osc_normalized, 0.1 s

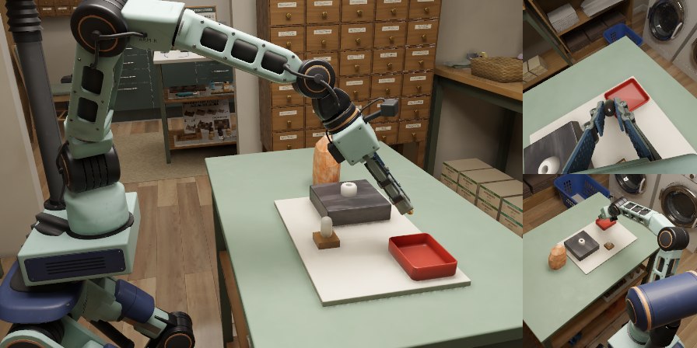R 626 -261 123, 57 -16 -81, -28 -96 -1, 21. Base. Camera 251 -984 499, 15 91 -38, 99 -17 -3

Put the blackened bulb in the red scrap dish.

[0.024, -0.084, -0.068, -0.029, -0.077, -0.032, 0.81, 0.000, 0.000, 0.000]
